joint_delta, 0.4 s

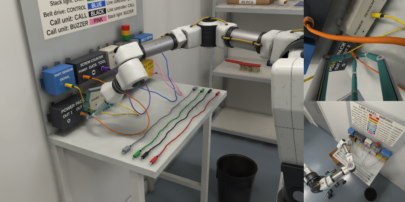R joints 101 19 -97 89 -136 67 77, 770 54 73, 76 7 -64, -64 -6 -77, 18, tips 0 -16 200, 14 8 199, -13 8 200. Torso joints 245. Base. Camera -56 759 584, 54 -73 -41, -81 -58 -4

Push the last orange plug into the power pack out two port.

R490498497492490492502501t500500500i500499500m500500500 B500500500
